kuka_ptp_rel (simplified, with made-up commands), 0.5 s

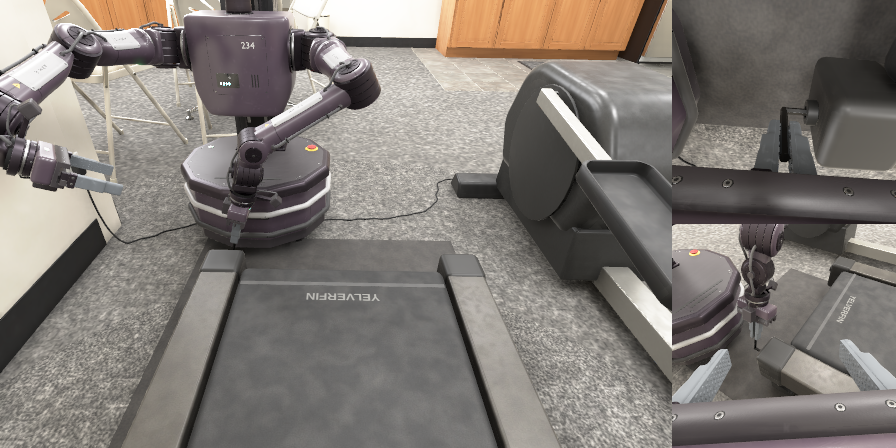R joints 100 19 -136 32 -14 107 -135, 605 -159 486, -45 73 -52, 82 57 8, 110. L joints 87 23 -117 101 -47 -4 75, 398 1 200, 0 -27 -96, 100 -1 0, 8. Torso joints 123. Camera 1282 281 844, -83 0 -56, -1 100 1

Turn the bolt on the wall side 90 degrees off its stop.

R: PTP_REL {A1 0.00, A2 0.00, A3 0.04, A4 -0.12, A5 0.01, A6 0.11, A7 0.11}
L: PTP_REL {A1 -5.42, A2 14.49, A3 -2.43, A4 2.07, A5 19.19, A6 6.24, A7 -15.00}
L: GRIP(0.0)
SET_torso({t1 -1.3})
